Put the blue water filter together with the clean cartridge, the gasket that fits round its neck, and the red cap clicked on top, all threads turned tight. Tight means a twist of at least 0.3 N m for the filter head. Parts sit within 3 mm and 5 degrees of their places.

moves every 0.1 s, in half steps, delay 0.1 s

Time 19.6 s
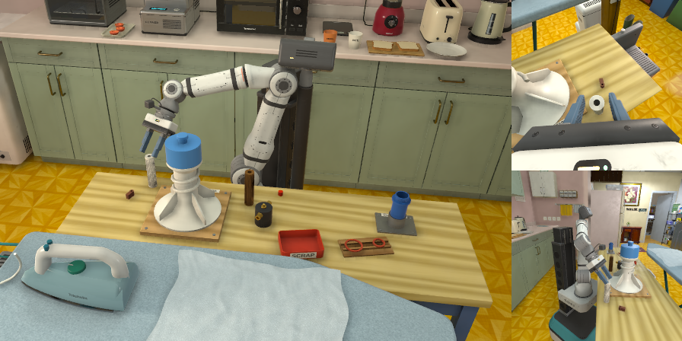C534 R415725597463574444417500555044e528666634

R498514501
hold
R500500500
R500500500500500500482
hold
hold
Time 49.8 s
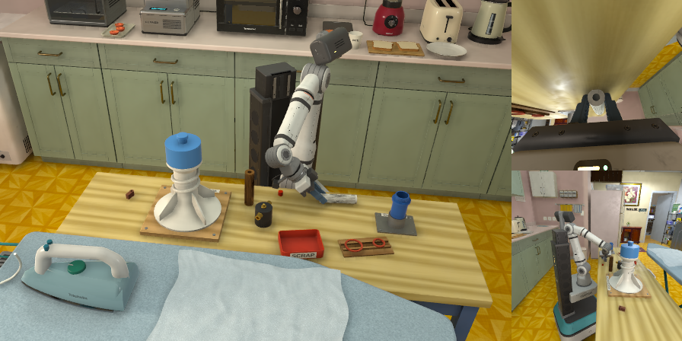C534 R567753581571570497503500600031e560676661

hold
hold
hold
hold
hold
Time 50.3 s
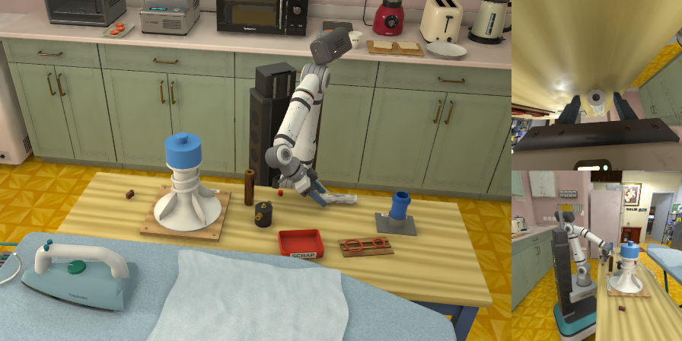C534 R567753581571570497503500600062e560676661

R499494498
R497480493
R496464488
R495450484
R492444483503502500500
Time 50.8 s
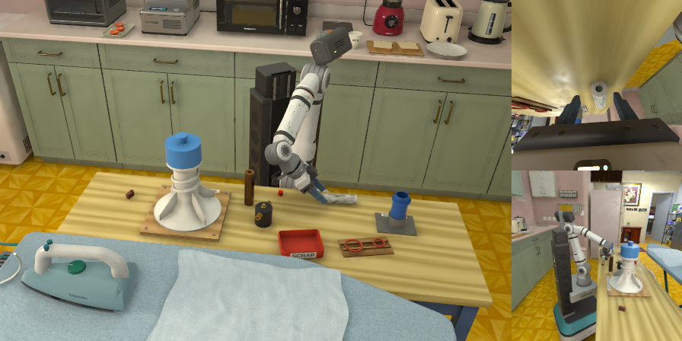C534 R566746578571571497503500600062e560676661

R490448488510506502500
R487452493518514506500
R482454497527524509500
R477456500537534511500
R475462504541540513500
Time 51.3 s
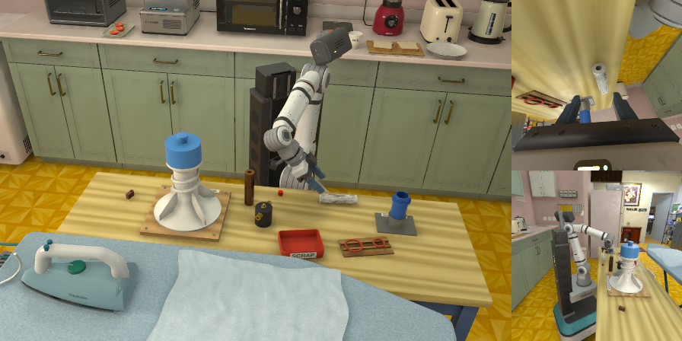C534 R562733577566575500521481596062e560676661

R477464506541542516500
R475468507541542516500
R475474510539544517500
R475478510539546517500
R476478512538546518500
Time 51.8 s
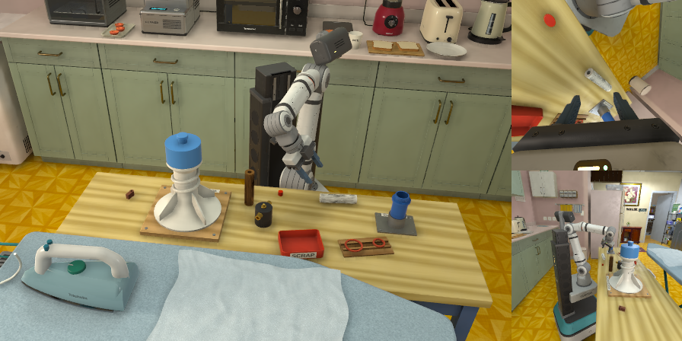C534 R554724579553584507564455562062e559676661

R474482513536548520500
R476484514533548519500
R474486513532548521500
R473488511530550522500
R473490514528550522500
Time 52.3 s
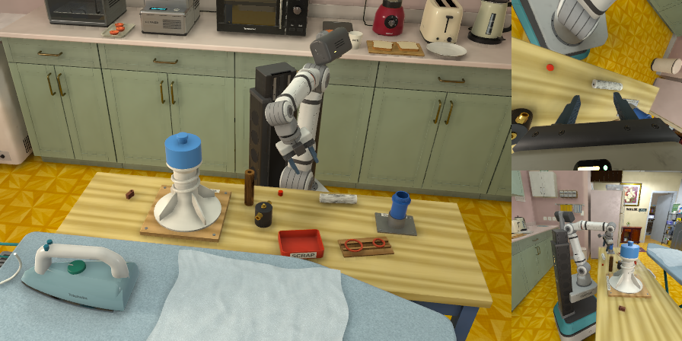C534 R548720582542590511588457518062e559676661

R473492514528550522500
R472492513526550523500
R470494511524552524500
R472498513523552525500
R472502510522552524500
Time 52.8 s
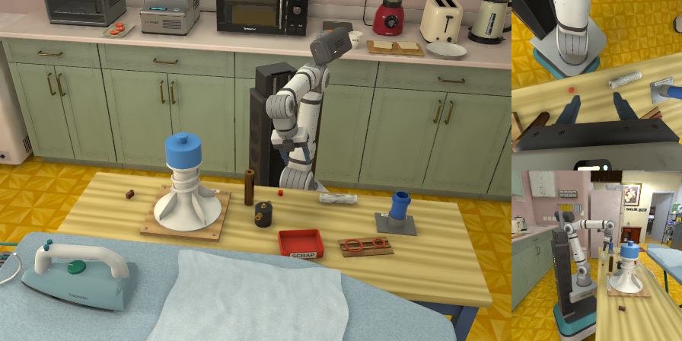C534 R540719586528595516592479466062e559676661

R472502510520554525500
R469504509518554526500
R470504511516552526500
R469504509514554527500
R469502509513554528500
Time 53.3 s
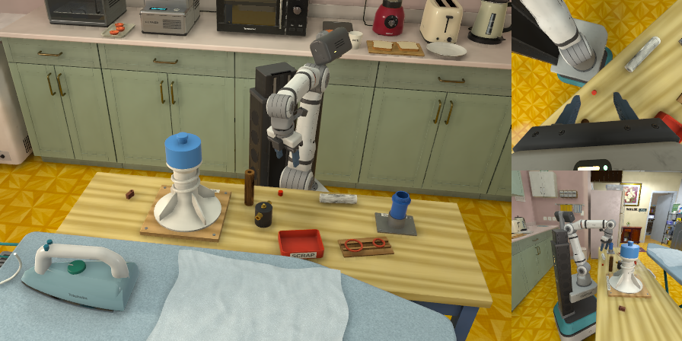C534 R532720588514597521565507424062e559676661

R469500509510554528500
R469500509508554529500
R469500509507554531500
R469498507505554529500
R471496508504554530500
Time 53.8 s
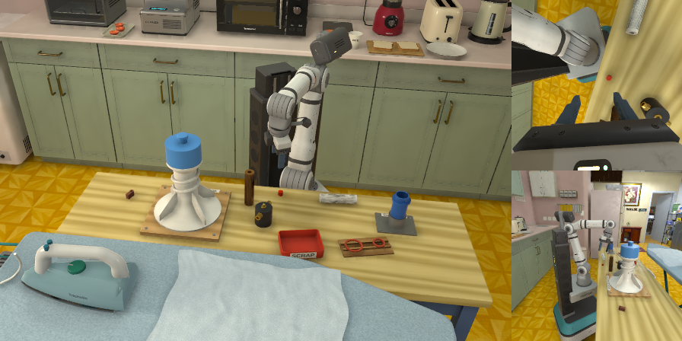C534 R524720591499597525515525404062e559676661

R468496508502552532500
R469496509499552531500
R469494507498552532500
R469492507497552531500
R469492507495552532500
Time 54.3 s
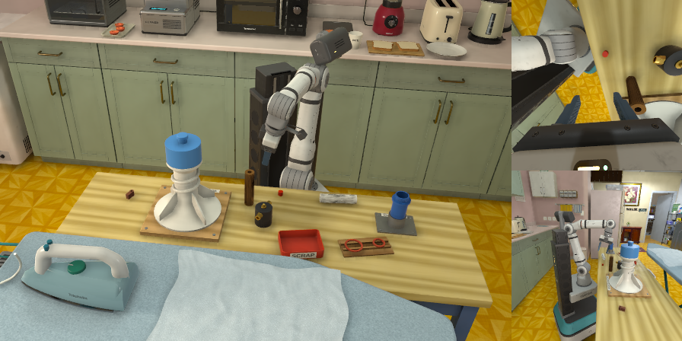C534 R515718593485595529461521410062e559676661

R471492508493552533500
R474492506493546529500
R478492505492538525500
R484494503495526519500
R491496502497516512500
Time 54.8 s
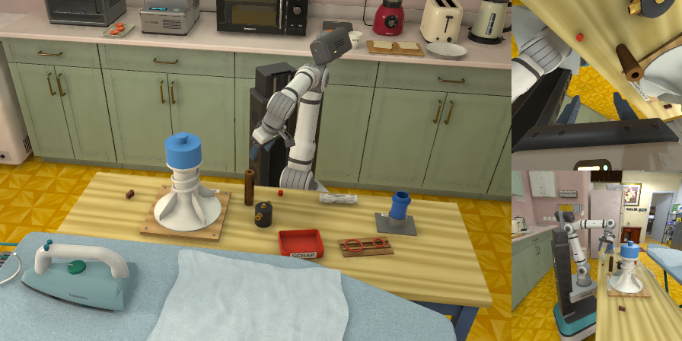C534 R509716594473591531427502431062e559676661

hold
hold
hold
B499500502
B497500510
B495500525
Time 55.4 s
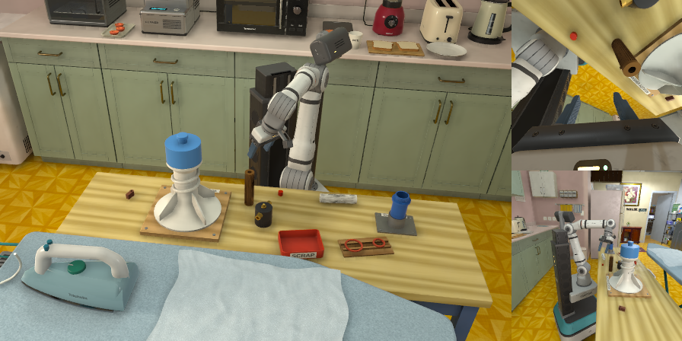C534 R508716594472591532425500434062e558676662

B491500544
B488499561
B485499575
B484498587
R500500500 B482497595
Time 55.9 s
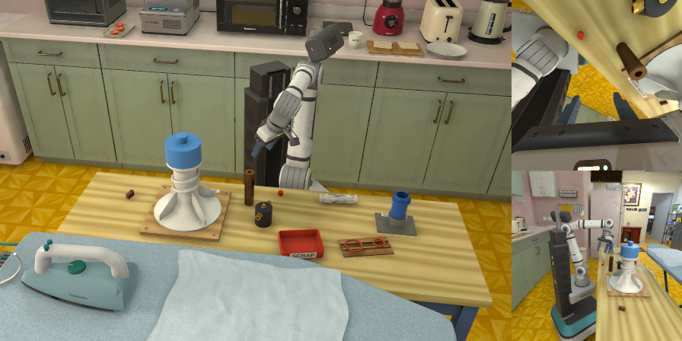C534 R513716596468591527435500424062e552676670

B482497599
B483496599
B485495598
R502500499 B485493589
B488493576
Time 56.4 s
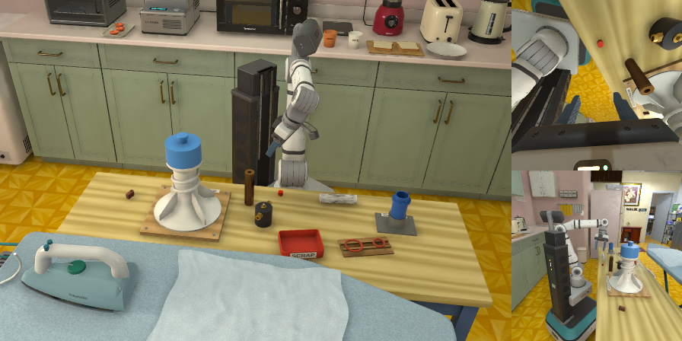C534 R523716599462591518458500409062e541676682

B490491560
R496500498 B493490540
B498490522
R499500498 B505489510
B515489511
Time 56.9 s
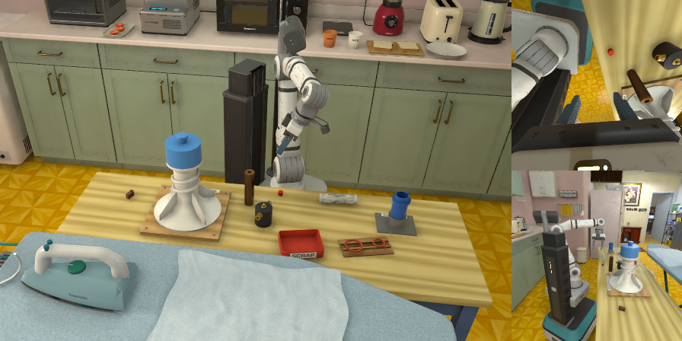C534 R528716602460591512471500404062e536676685

B525489518
B534491531
B543492543
B551494556
B557495564
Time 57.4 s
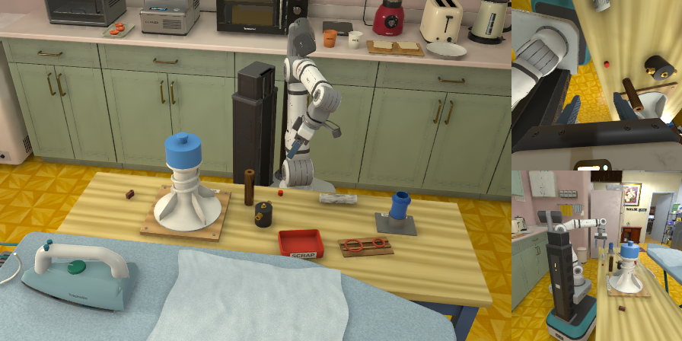C534 R542716594459591512472500404062e551676676

B561497571
B563499575
B562500576
B560501574
B556502569
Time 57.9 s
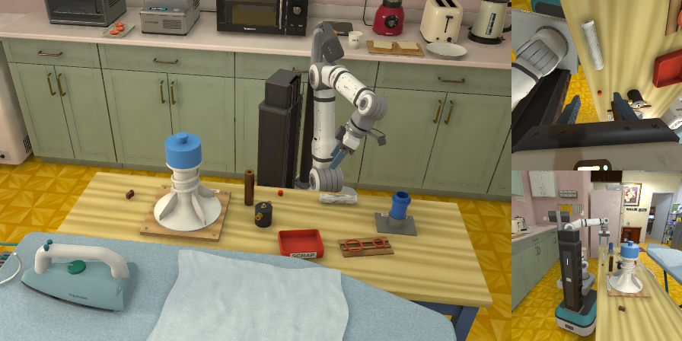C534 R577716580458591507484500401062e576676663

B549503563
B540503554
B529504544
R498500501 B518504533
B508505521
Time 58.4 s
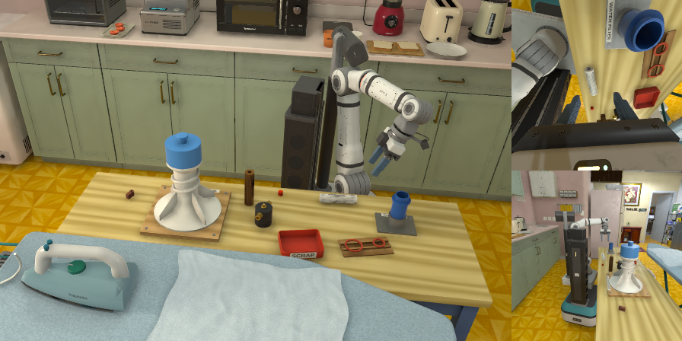C534 R604716573458591502496500400062e590676655

hold
R497500500
hold
hold
hold
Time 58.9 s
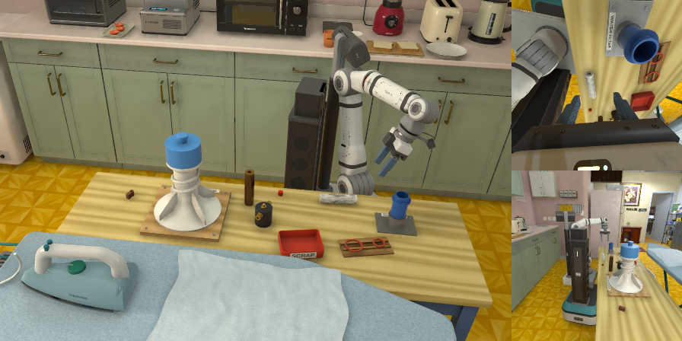C534 R606716573458591501499500400062e591676656

R497502500500500503488 B500500500
R493504501501500507500
R487506503500500513500
R483508504501500517500
R481510508502500522500
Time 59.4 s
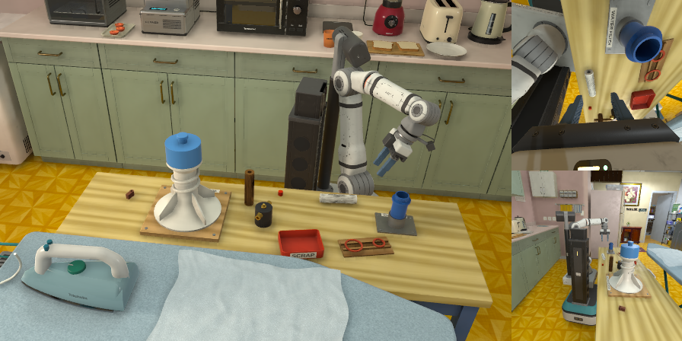C534 R604717573452588501499500400050e590676655

R478514508502500524500
R474520506500500526500
R470524504499502524500
R468530505499502521500
R471536505501500520500
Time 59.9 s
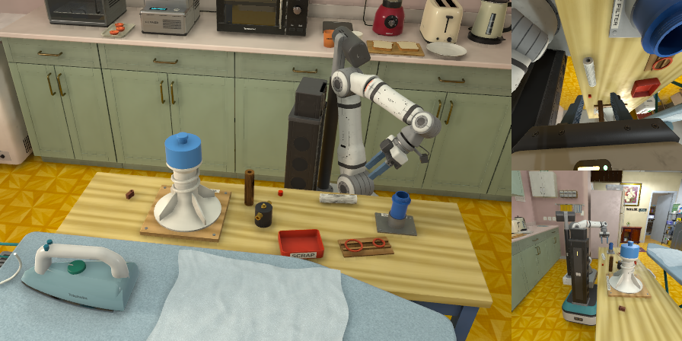C534 R597723575434575501498500400050e588676654

R477542506501500517500
R481544508502500512500
R485546507499500506500
R489548509500500503500
R495550509500500500500
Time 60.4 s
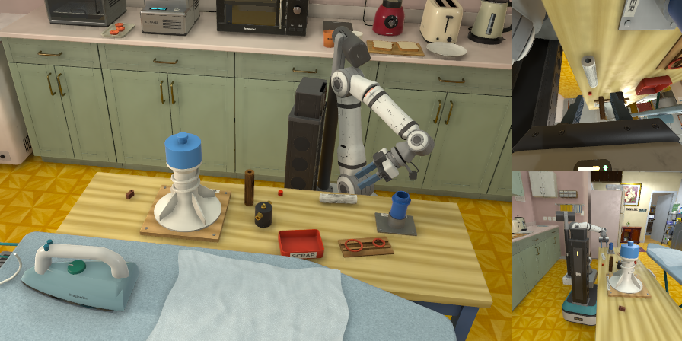C534 R591734577425567501498500400050e588676654

R498550510500500497500
R500548510499500496500
R502546509499500493500
R501538504499500493500
R501530502499500493500
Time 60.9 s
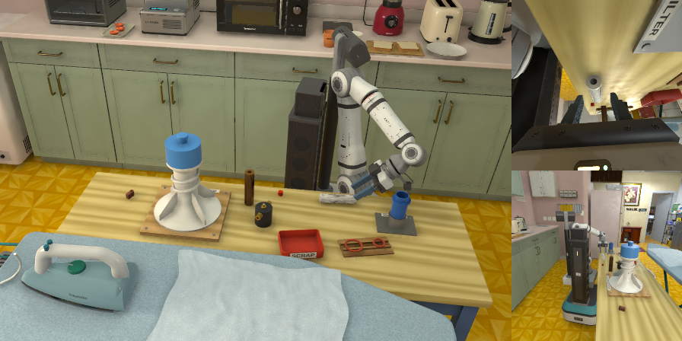C534 R591748580428569502498500400050e589676654

R500522500499500493500
R500518500501500494500
R500514500501500494500
R502510499
hold
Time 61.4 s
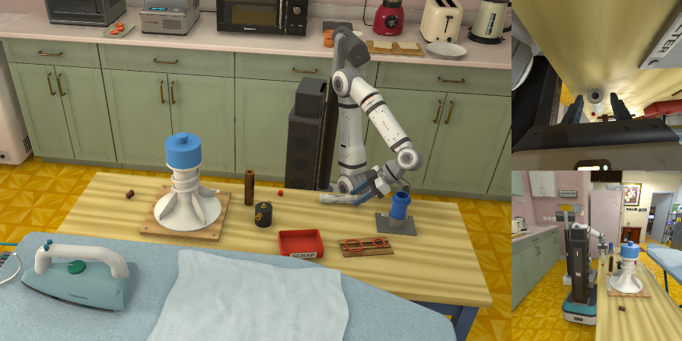C534 R591753580431573502498500400050e590676654

hold
R500500500500500500474
hold
hold
hold
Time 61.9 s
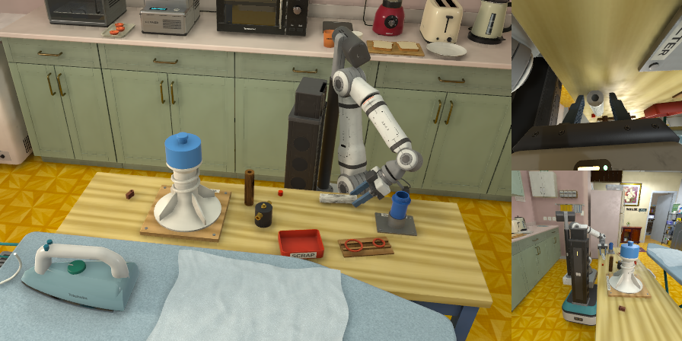C534 R591753580431573502498500400037e590676654

hold
hold
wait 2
R502484496
R505466491
R507450487
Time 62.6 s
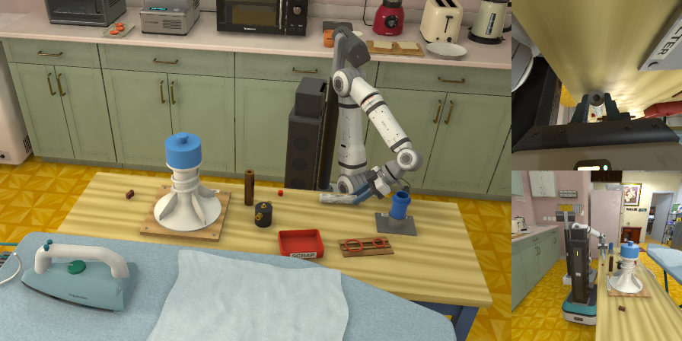C534 R591751579432573502498500400028e590676655

R509442485500500500500
R507438487
R508440488499500498500
R516450487497500493500
R527460486496500485500
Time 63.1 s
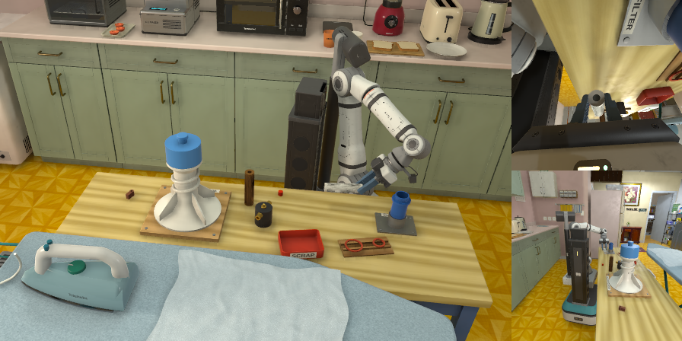C534 R594735575434575501498499400028e589676655

R539466484495500478500
R547468482493502472500
R552470484492502468500
R554474487492502468500
R555476489492502468500
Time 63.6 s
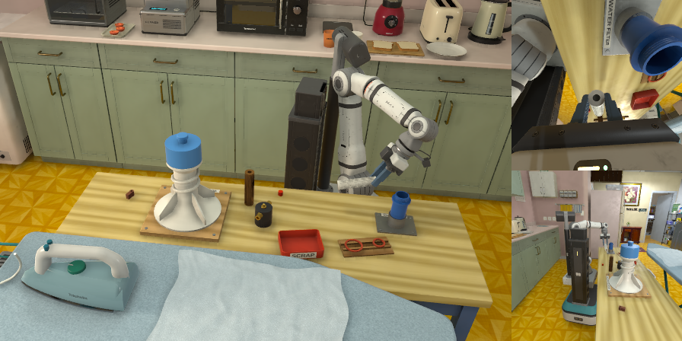C534 R605727571452588497496494400028e590676655

R558476489492502468500
R559476491494502467500
R561476492494502467500
R561476492494502467500
R561474492494502467500
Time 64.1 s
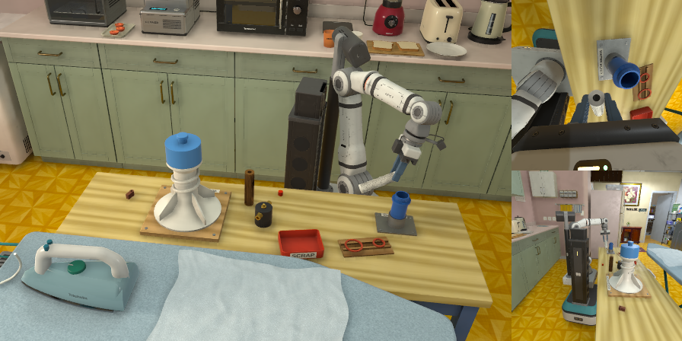C534 R622720569481598492491490401028e590676655

R559474494494504467500
R560472495497504467500
R562470497497502467500
R562470494495502465500
R562468497495502465500
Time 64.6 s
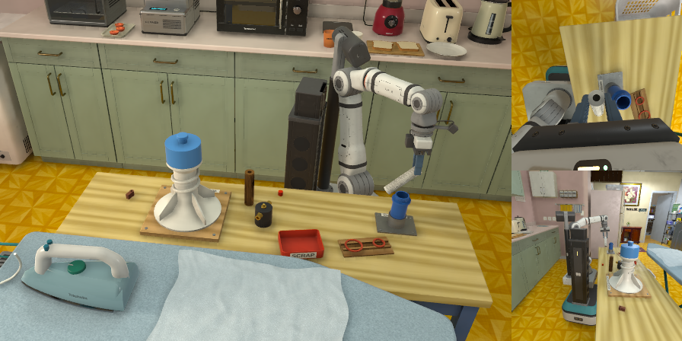C534 R640712567514598487484489402028e590676655

R560468495497502467500
R560468495497502467500
R560468495498502466500
R557468495498502466500
R556468493498502466500
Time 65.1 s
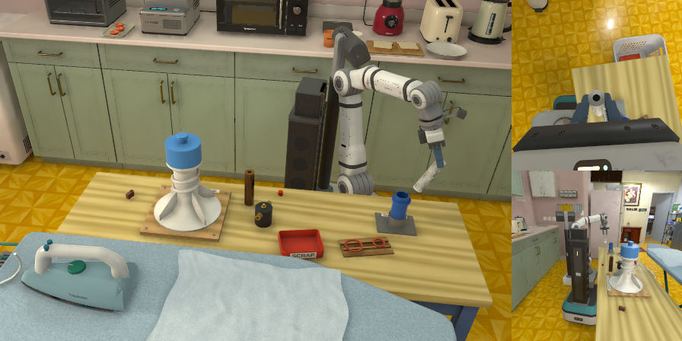C534 R654704566540590485479492402028e590676655

R555466495498502466500
R553464496499502467500
R547462498499500470500
R539466497499500473500
R527474499499500480500
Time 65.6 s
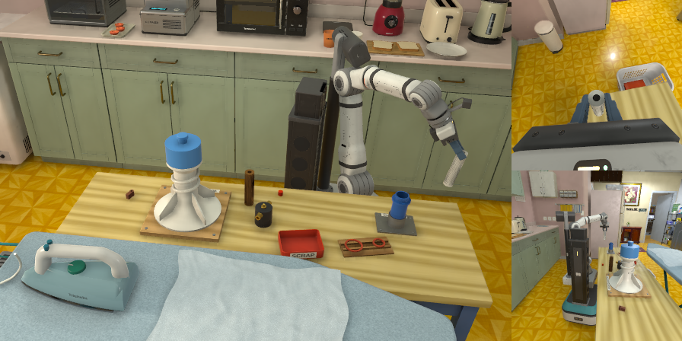C534 R668695565565574483477498403028e591676655

R517482499500500487500
R510490500499500493500
hold
hold
hold
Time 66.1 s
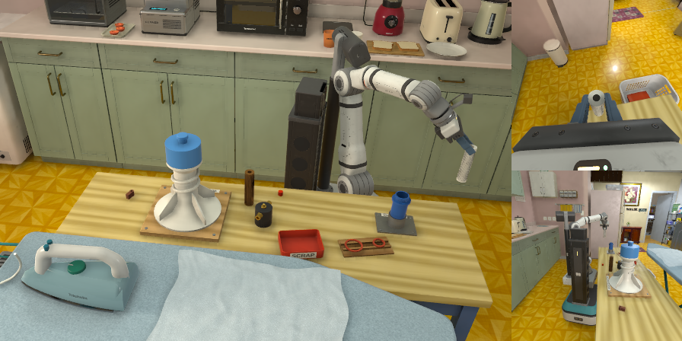C534 R672691565571568483476500403028e591676655

B498500496
B492500484
R497500500 B485501464
B478501445
R499500498 B473502428
B469502418
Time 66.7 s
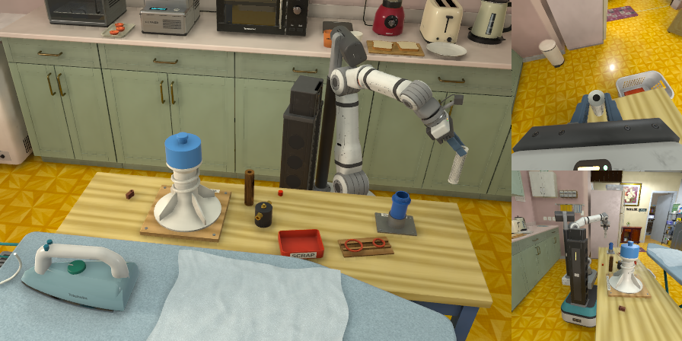C534 R659692561569569477469500405028e585676658

R499500498500502500500 B469503412
R497500500 B471503414
B476504425
B482506444
R501500502 B491506467
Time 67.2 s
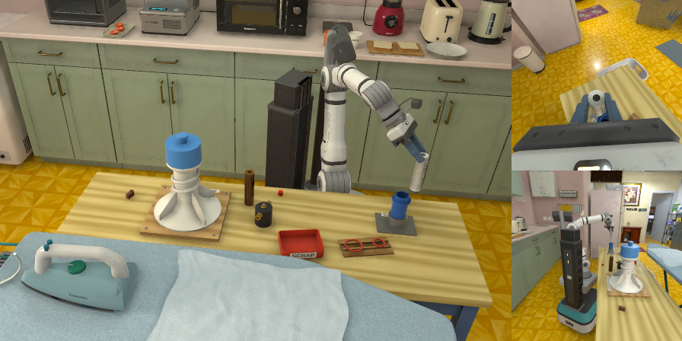C534 R625691551562568461447500415028e577676662

R504500499
R507500502
R503500500
hold
hold
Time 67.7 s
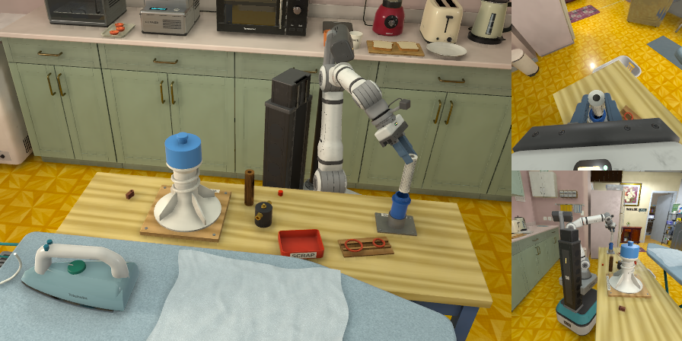C534 R622691549560569459444500417028e577676662

R500500500500498500500
hold
hold
hold
R501500504500496500500 B500500500
